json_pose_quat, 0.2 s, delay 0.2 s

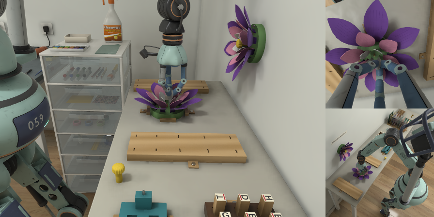R 421 193 72, 2 -1 -100, 60 80 1, 1, tips 0 -10 147, 6 3 147, -7 4 147. Base. Camera 481 -534 365, -10 89 -44, 99 13 3
{"arm": {"position": [0.421, 0.193, 0.072], "rotation": [0.011, 0.318, 0.948, 0.000], "gripper": 0.001, "thumb": [0.000, -0.010, 0.147], "index": [0.006, 0.003, 0.147], "middle": [-0.007, 0.004, 0.147]}, "base": [0.000, 0.000, 0.000]}

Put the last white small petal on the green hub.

{"arm": {"position": [0.427, 0.201, 0.064], "gripper": 0.000, "thumb": [0.000, -0.007, 0.146], "index": [0.001, 0.000, 0.144], "middle": [-0.005, 0.003, 0.145]}}
